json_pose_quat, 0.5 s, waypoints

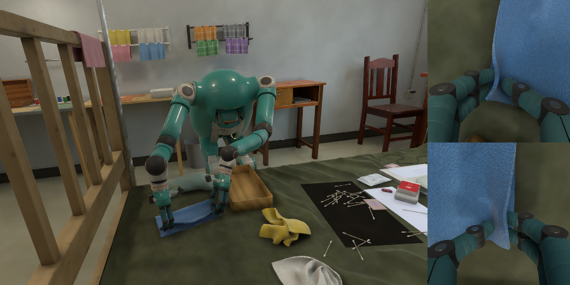R 670 -406 32, 10 3 -99, 96 25 11, 8, tips 0 -13 146, 12 12 147, -12 12 147. L 627 -212 27, 32 -39 -86, -92 -35 -18, 8, tips 0 12 146, 12 -12 147, -12 -13 147. Base. Camera 1448 -365 597, -93 19 -32, 22 97 -6
{"right": {"position": [0.670, -0.406, 0.032], "rotation": [0.033, 0.611, 0.790, 0.042], "gripper": 0.008, "thumb": [0.000, -0.013, 0.146], "index": [0.012, 0.012, 0.147], "middle": [-0.012, 0.012, 0.147]}, "left": {"position": [0.627, -0.212, 0.027], "rotation": [0.069, 0.780, -0.568, 0.252], "gripper": 0.008, "thumb": [0.000, 0.012, 0.146], "index": [0.012, -0.012, 0.147], "middle": [-0.012, -0.013, 0.147]}, "base": [0.000, 0.000, 0.000]}

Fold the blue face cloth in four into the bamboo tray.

{"right": {"position": [0.677, -0.403, 0.032], "rotation": [0.037, 0.610, 0.790, 0.048], "gripper": 0.043, "thumb": [0.000, -0.030, 0.146], "index": [0.012, 0.030, 0.147], "middle": [-0.012, 0.030, 0.147]}, "left": {"position": [0.635, -0.212, 0.027], "rotation": [0.063, 0.781, -0.567, 0.254], "gripper": 0.045, "thumb": [0.000, 0.033, 0.145], "index": [0.012, -0.030, 0.147], "middle": [-0.012, -0.029, 0.147]}}
